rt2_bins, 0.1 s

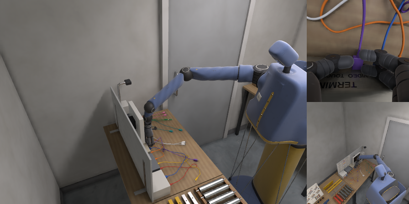R 960 -141 40, 4 18 -98, -41 90 15, 11, tips 0 -19 159, 15 11 160, -15 17 160. Base. Camera 974 1208 1389, -4 -83 -56, -100 7 -3

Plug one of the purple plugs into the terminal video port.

0 128 128 128 128 128 128 213 128 125 129 128 132 129 128 131 129 128 128 128
